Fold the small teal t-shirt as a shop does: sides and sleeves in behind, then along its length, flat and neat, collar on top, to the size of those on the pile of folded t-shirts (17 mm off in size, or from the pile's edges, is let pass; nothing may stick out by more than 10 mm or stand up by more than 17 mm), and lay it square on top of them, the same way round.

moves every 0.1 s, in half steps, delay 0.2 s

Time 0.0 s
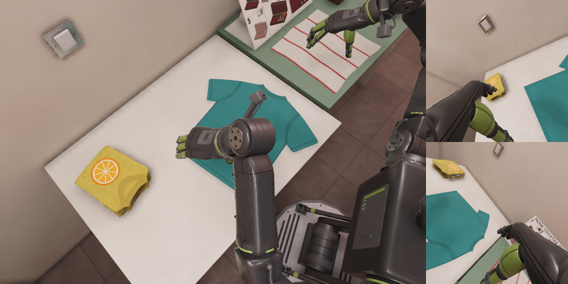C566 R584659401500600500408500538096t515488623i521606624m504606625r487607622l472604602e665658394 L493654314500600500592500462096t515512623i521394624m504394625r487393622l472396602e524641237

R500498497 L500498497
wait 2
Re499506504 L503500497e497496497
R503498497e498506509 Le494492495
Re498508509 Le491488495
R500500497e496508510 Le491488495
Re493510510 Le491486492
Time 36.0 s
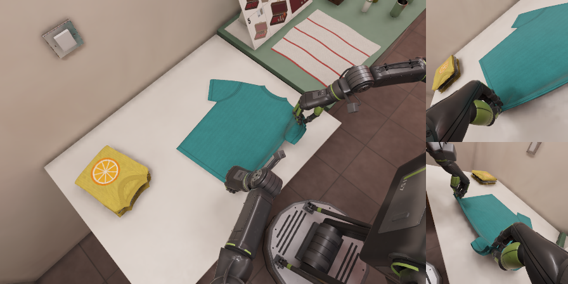C566 R574711367492597476402498521000t516545621i521558625m504557624r488553622l472556609e677669386 L518723314513599491579484441000t515451621i522443626m503446625r488451622l473449609e506655233

R481488512490512497500 L492494502498500496500
R480488514490512497500 L492494502498500496500
R480488514492514498500 L492494505496500495500
R480490514492514498500 L492494505496500495500
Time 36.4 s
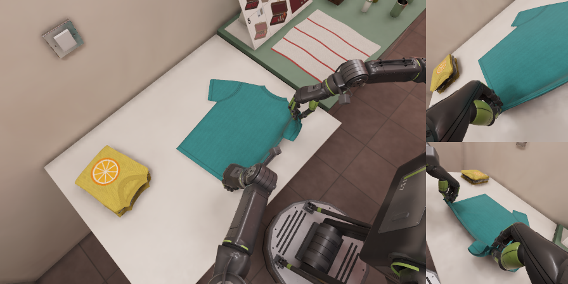C566 R569708370492595470405502530000t515545621i521558625m504557624r488553622l472556609e672672387 L516722315516598488579480442000t515451621i522443626m503446625r488451622l473449609e506654234

R477490515493512496500 L492496505498500496500
R477492515493512496500 L491496504498500496500
R477492515493512496500 L491496504496500495500
R477494515494512494500 L491496504496500495500
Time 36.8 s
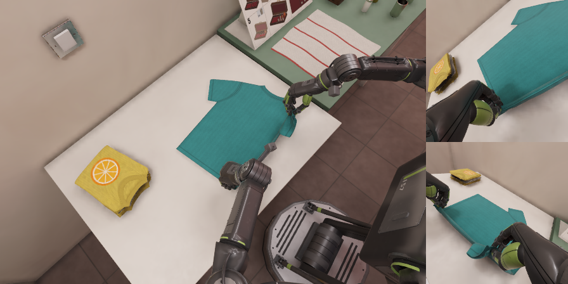C566 R565707373492593465408506538000t515545621i521558625m504557624r488553622l472556609e668674387 L515722316519597486578476442000t515451621i522443626m503446625r488451622l473449609e506653235

R477494515495514492500 L492498505498500496500
R477496515496514495500 L492498505498500496500
R477498515496512495500 L492498505496500495500
R479498516495512492500 L492498505496500495500
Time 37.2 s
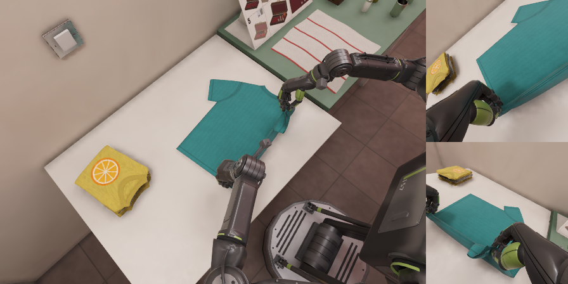C566 R559706377492592461413513548000t515545621i521558625m504557624r488553622l472556609e659677388 L513722318523596483577471443000t515451621i522443626m503446625r488451622l473449609e506653238

R477498515495512492500 L491498504498500496500
R477500515498512492500 L491500504499500495500
R477502515498512492500 L491500504497500494500
R477502515498514492500 L494500503496500495500
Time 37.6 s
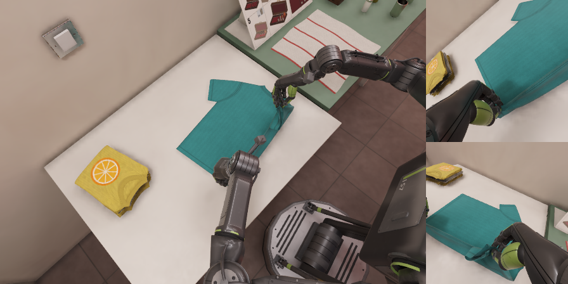C566 R554707381494591459419520555000t515545621i521558625m504557624r488553622l472556609e652679388 L511722319527594481576467444000t515451621i522443626m503446625r488451622l473449609e506652240

R477506515498514492500 L492500505498500496500
R479506513500512493500 L492500505498500496500
R479506513500512493500l500499500 L494502503496500495500
R481506512501512491500 L494502503496500495500
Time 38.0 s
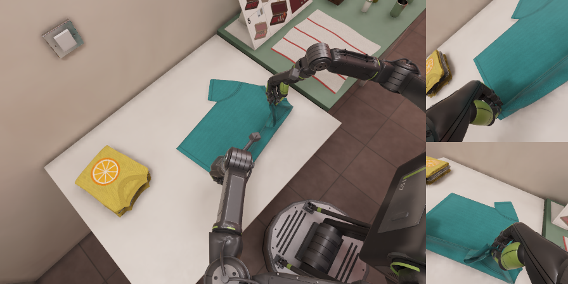C566 R549708384496590458426525562000t515545621i521558625m504557624r488553622l472556609e644679388 L509722320530593478575463445000t515451621i522443626m503446625r488451622l473449609e506653242

R489502507501508494500
hold
hold
hold
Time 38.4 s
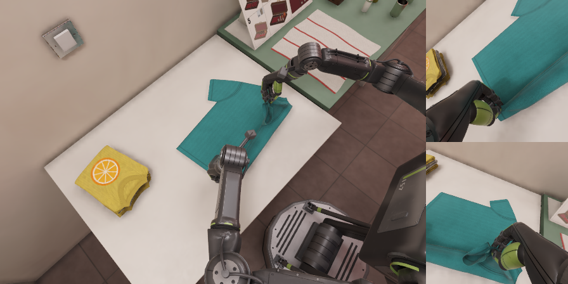C566 R546709386497591458431529566000t515545621i521558625m504557624r488553622l472555609e639679387 L508723321532592476574460445000t515450620i522443626m503446625r488451622l473449609e507653243

hold
hold
R499498497
hold
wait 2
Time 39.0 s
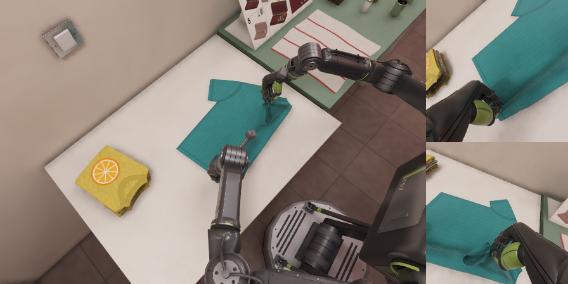C566 R546709386497591458431528566000t515545621i521558625m504557624r488553622l472555609e639679387 L508723321532592476574460445000t515450620i522443626m503446625r488451622l473449609e507653243

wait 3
R492502505498506496500 L497500501498500499500
R484508511498512492500 L494502503498500496500
R480512511501512491500 L492504505496500495500
R481512509503512490500 L494504503496500495500
R482512510502514489500 L494504503496500495500
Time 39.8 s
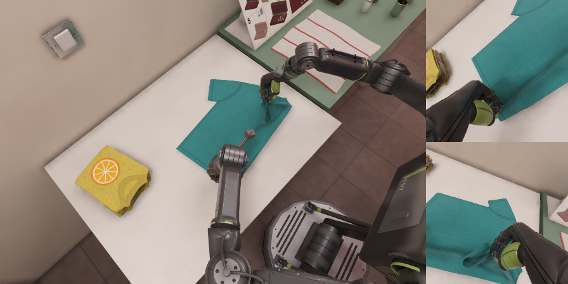C566 R544711388499590457436532569000t515545621i521558625m504557624r488553622l472555609e635679387 L507723322534591475573458446000t515450620i522443626m503446625r488451622l473449609e507653245

R483512509502514489500 L495504501499500495500
R483514509503514490500 L496504502498500496500
R485516510505514491500 L496506502496500495500
R486516508503514490500 L495506504496500495500
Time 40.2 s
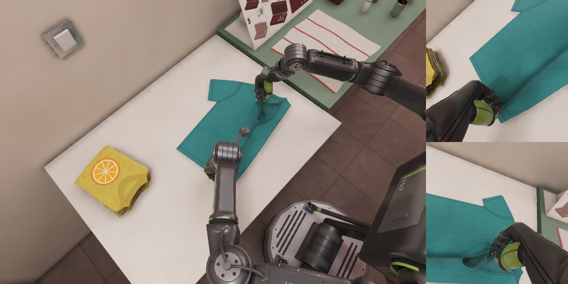C566 R540714390502591459445535576000t515545621i521558625m504557624r488553622l472555609e627679385 L506725323537589473571454447000t515450620i522443626m503446625r488451622l473449609e508654248

R487516506503514490500 L495506501498500496500
R487516506505514491500 L496506502498500496500
R488516505506514490500 L496506502496500495500
R491518504506514490500 L497504501496500495500
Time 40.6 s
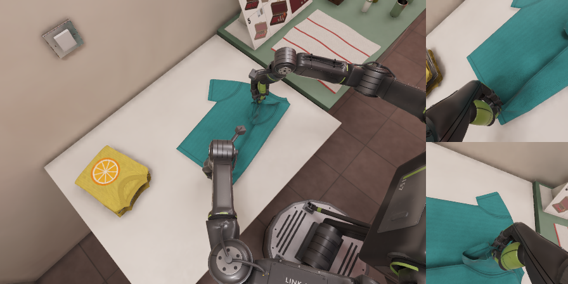C566 R537718392504592460455537581000t515545621i521558625m504557624r488553622l472555609e623679384 L505726324540587470570450448000t515450620i522443626m503446625r488451622l473449609e508655250

R491518504505514491500 L497504501498500496500
R491520504505514491500 L497506501498500496500
R492520502507514492500 L497508501496500495500
R495518501506512494500 L497508501498500496500
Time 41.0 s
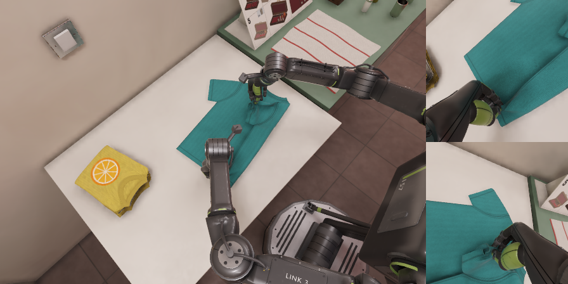C566 R534723394507593464468536588000t515545621i521558625m504557624r488553622l472555609e615679381 L504728324543584468568446450000t515450620i522443626m503446625r488451622l473449609e510656253

R496518502506510494500 L500506500498500496500
R498510499504506498500 L501502498
hold
R503498499
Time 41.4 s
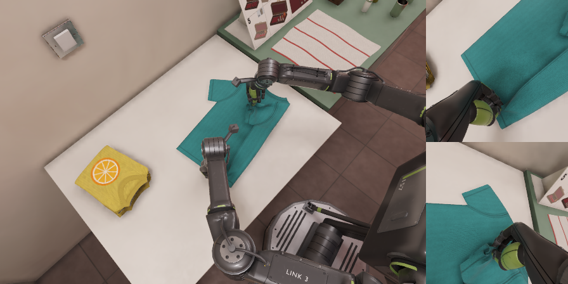C566 R533727395508594467477534591000t515545621i521558625m504557624r488553622l472555609e612679379 L503730325546582466566443451000t515450620i522443626m503446625r488451622l473449609e511657255

hold
hold
hold
hold
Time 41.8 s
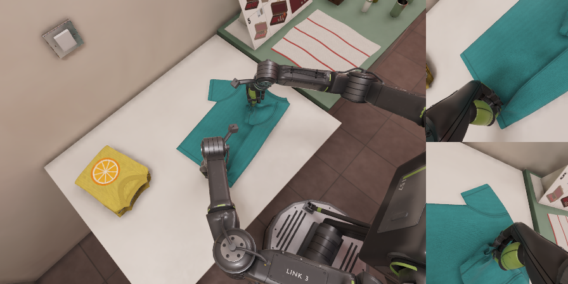C566 R533728395508594467478534591000t515545621i521558625m504557624r488553622l472555609e612679379 L503730325546582466566443451000t515450620i522443626m503446625r488451622l473449609e511657255

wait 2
R503498499 L497498501
R502500501 L496498502
R502502501 L495496504
R503500499 L495496504
R503500499 L495496504
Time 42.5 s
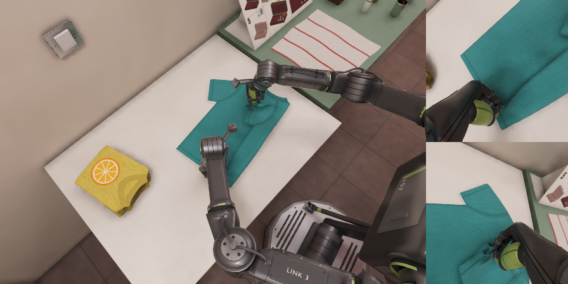C566 R533728396508594467478534591000t515545621i521558625m504557624r488553622l472555609e612679379 L502730325546582466566443451000t515450620i522443626m503446625r488451622l473449609e511657256

L496496502
R503498499 L497496501502500501500
R503498499 L497496501502500504500t505474484
R503498499503500499500t501504499i500494498m501498500r500501500l500502500 L497496501505500508500t503482490i498518492m501507496r500498500l499498500
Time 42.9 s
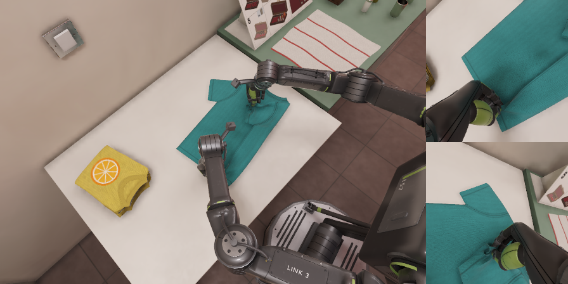C566 R533729396508594467478534591000t515545621i521558625m504557624r488553622l472555609e612679379 L501729326546582466566443451000t515450620i522443626m503446625r488451622l473449609e512657258

R502498501504500500500t500495502i500499500m500501501r500505500l500506500 L500494500507500509500t501501500i499506497m501499499r500492500l499492500
R502496501506500501500t500489503i500502500m500503501r500508500l500507500 L498494499507500509500t500514504i499498499m501495500l499491500
R502496501506500501500t500486502i500505500m500506500r500509500l501507500 L498494499507500509500t500518504i499497499m501493500r500490500l500491500
R500496500506500501500t500488501i500506500l501506500 L500494500507500509500t500520504i499496500m501493500r500492500l500493500
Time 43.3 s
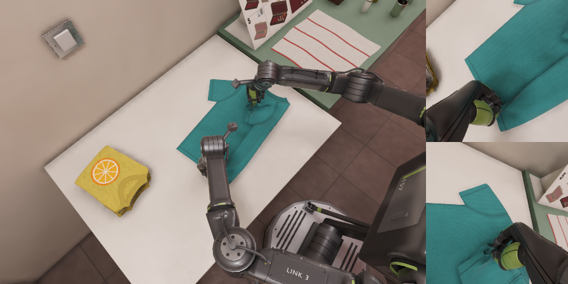C566 R533729396508595469477532592000t515542622i521558625m504557625r488556622l472558609e613679379 L500729327542586469569448449000t515451620i522442626m503445625r488447622l472445609e511657256

R500496500i500505500m500505500r500505500l500506500 L501494498507500509500t500511501i500495500m500494500r500493500l501494500
R500496500503500502500t500496500i500504500m500504500r500504500l500505500 L501494498507500509500t500505500i500496500r500495500l501495500
R499494502506500501500t500496500i500505500m500505500r500505500l500505500 L500494500507500509500t500503500i500495500m500496500r500495500l500495500
R499494502506500501500r500504500l500504500 L499494497507500509500t500502500
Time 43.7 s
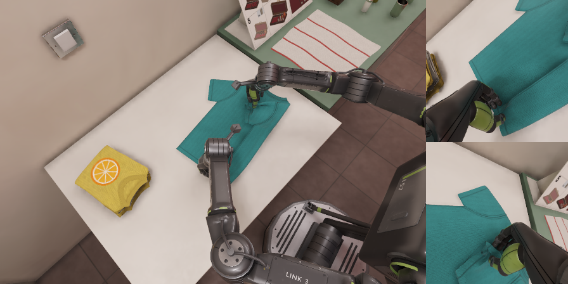C566 R533728397507596472477528593020t515529624i521564625m504564625r488564622l472566609e613680379 L500728327536589473572455447019t515471625i521438625m504437625r488437622l472435609e510656253

R500494500 L501494498507500509500t500501500i500498500l500498500
R502496501502502501500
L501498498502500501500
R501496498502500501500
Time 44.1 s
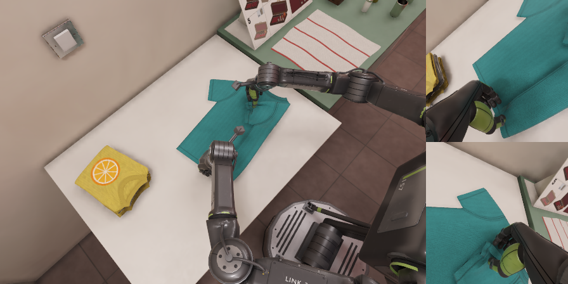C566 R533728398506597476477525594027t515526624i521568625m504568625r488569622l472571609e613680379 L499728328530593478574462445024t515473624i521434625m504434625r488433622l472431609e509655250

hold
hold
R501500494508496502500 L504498493506500510500
R503502490516494505500 L509500489512500519500
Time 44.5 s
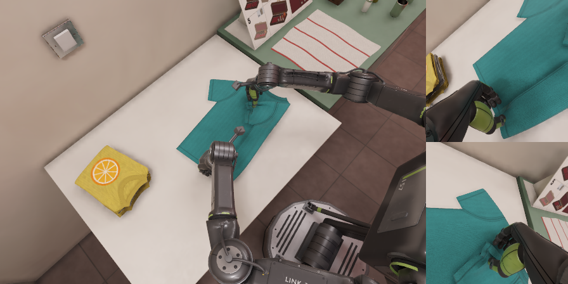C566 R533727398505597477477524594027t515526624i521568625m504568625r487569622l472571609e613680379 L499728328530593478574463445024t515472624i521434625m504434625r488433622l472431609e509655250

R503502490518494506500 L509498489517500522500
R502500492518494506500 L508500491517500522500
R501500494519494504500 L507500492516500521500
R501502494519492504500e510502503 L507500492514500520500
